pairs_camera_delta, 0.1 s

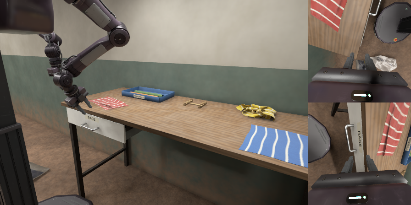R -373 37 1000, 30 69 66, 47 -70 53, 40. L -577 -110 1143, 7 90 42, -42 41 -81, 34. Base. Camera 1202, 0 -96 -28

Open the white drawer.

R: position x=-16 y=+29 z=+12 rotation rx=+4.9 ry=+0.7 rz=-2.9 | L: position x=+0 y=+0 z=+0 rotation rx=-0.1 ry=+0.0 rz=+0.0 | base forward=+0 left=+0 turn_left=+0.0
